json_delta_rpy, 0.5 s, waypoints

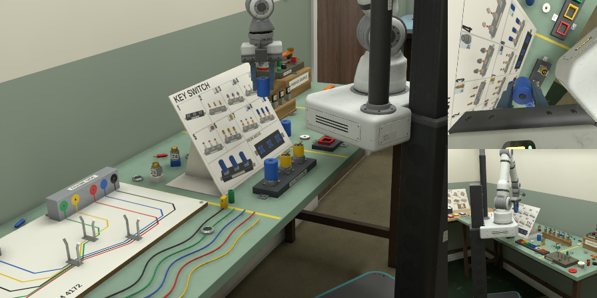R 220 295 244, 0 -1 -100, -63 -78 1, 36. Base. Camera -1121 1277 683, 79 -50 -35, -55 -83 -6

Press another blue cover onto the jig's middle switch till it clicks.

{"arm": {"position": {"x": -114.9, "y": 18.4, "z": -111.0}, "rotation": {"roll": 0.2, "pitch": -0.1, "yaw": 3.8}, "grip": 0.23}}
